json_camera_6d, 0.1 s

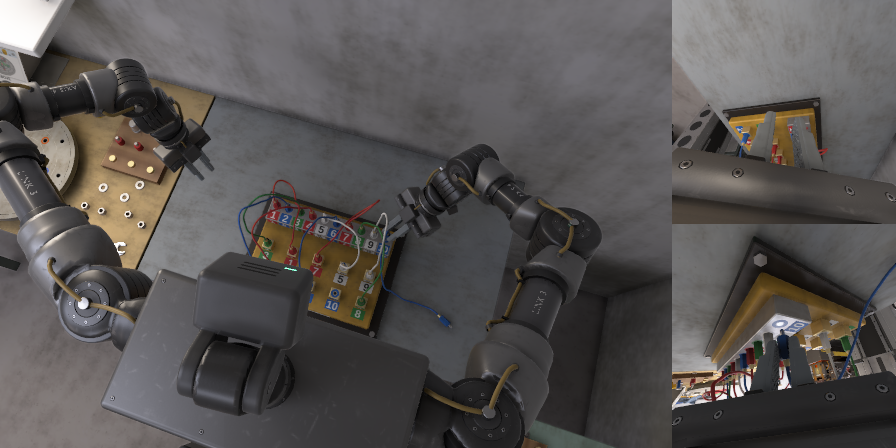R 132 23 1178, -58 51 63, 44 85 -28, 13. L -311 -126 1146, 27 48 83, 68 -70 19, 21. Base. Camera 1238, -4 -30 -95
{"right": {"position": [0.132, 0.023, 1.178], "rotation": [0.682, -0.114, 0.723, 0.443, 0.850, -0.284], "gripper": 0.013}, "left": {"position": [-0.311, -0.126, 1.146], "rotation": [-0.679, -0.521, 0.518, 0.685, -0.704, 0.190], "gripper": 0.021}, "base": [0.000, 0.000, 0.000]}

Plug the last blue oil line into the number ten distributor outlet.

{"right": {"position": [0.132, 0.023, 1.180], "rotation": [0.682, -0.114, 0.723, 0.443, 0.850, -0.284], "gripper": 0.000}, "left": {"position": [-0.311, -0.126, 1.145], "rotation": [-0.679, -0.521, 0.518, 0.685, -0.704, 0.190], "gripper": 0.021}, "base": [0.000, 0.000, 0.000]}
